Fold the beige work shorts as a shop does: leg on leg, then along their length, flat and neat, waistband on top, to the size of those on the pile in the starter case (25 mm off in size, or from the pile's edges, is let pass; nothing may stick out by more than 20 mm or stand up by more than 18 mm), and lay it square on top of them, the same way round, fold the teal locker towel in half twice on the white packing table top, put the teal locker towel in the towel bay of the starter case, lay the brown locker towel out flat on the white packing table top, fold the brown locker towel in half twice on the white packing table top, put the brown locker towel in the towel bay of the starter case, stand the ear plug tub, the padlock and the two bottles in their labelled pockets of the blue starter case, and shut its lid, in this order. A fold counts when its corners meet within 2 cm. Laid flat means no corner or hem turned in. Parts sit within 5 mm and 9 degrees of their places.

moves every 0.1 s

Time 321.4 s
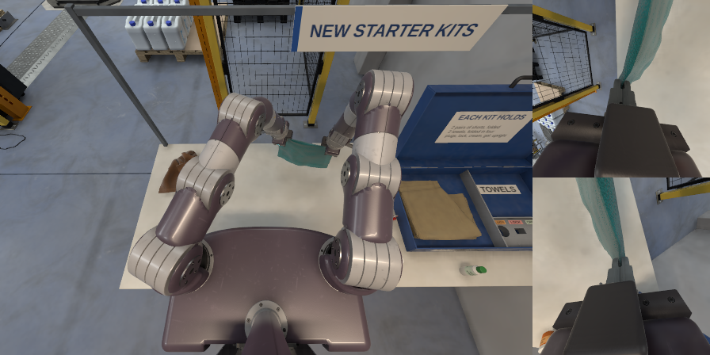C562 R568689386512591540523458588004e556573334 L520690399524587543481547414004e485586333 E500562

Re500501501 L499498499
Re500501501
Re500502501
Re500501500
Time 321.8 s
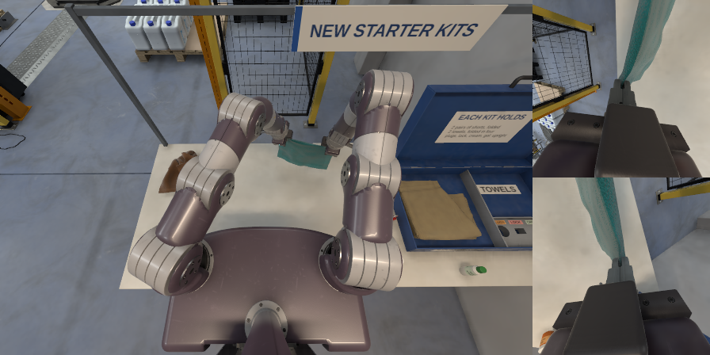C562 R568689386512591540523458588004e556573334 L520690399524587543481547414004e485586333 E500562

Re500501500
hold
hold
hold
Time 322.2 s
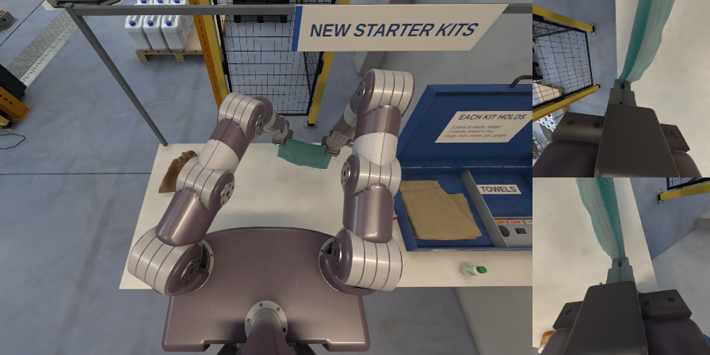C562 R568689386512591540523458588004e556573334 L520689399524587543481547414004e485586333 E500562

hold
hold
R498498499500500497500 L499499499499500498500
R498499499499501495500 L499499499498501497500
R497499499498501494500 L498499499498501496500
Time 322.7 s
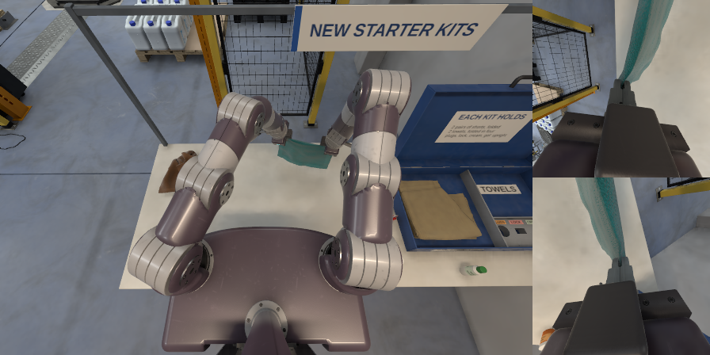C562 R567689387515591539522458588004e554573335 L520690399526588541481546413004e484586333 E500562

R497499499497501495500 L498499499498501496500
R498499498497501497500 L499498499498501496500
R499498498497500498500 L500498499499501496500
R500499498496500499500 L500499498499501497500
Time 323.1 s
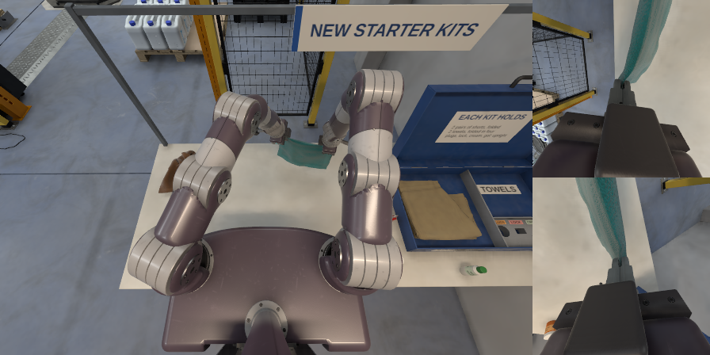C562 R567688387520592535521461590004e552573335 L520689399531587538483545412004e483586334 E500562

R499499498496500500500 L499499499500501497500
R499499499496500501500 L499499499501500496500
R499499498495500501500 L499499499502500496500
R500499497494500501500 L499499498503500497500
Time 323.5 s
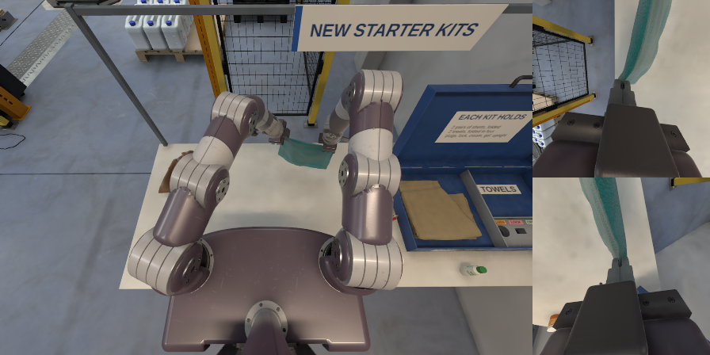C562 R567689387519594529522467592004e552574336 L520689399536585538484546413004e481587335 E500562

R499499497494500501500 L499499498503500497500
R498500497495500501500 L499498499503500497500
R498500498495500501500e499503501 L499499499504499498500e499501500
R499499498495500502500 L498499499505499499500
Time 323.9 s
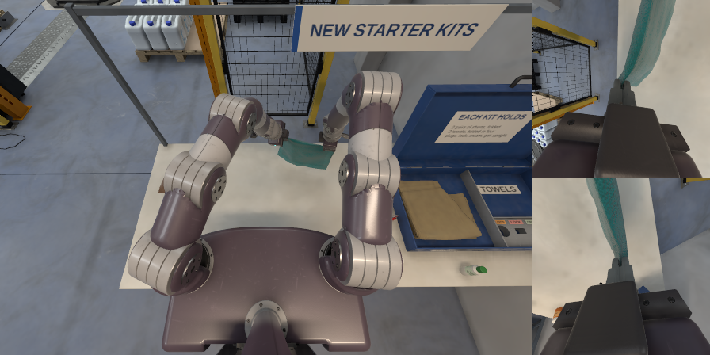C562 R567689387518596521523475594004e552575336 L520689399539582542486551415004e481587334 E500562

R499499498495500503500 L499499499505499500500
R499499498496500503500 L500498499505499501500
R499499498496500504500 L499499498504499501500
R499499499497500504500 L499499498504499501500
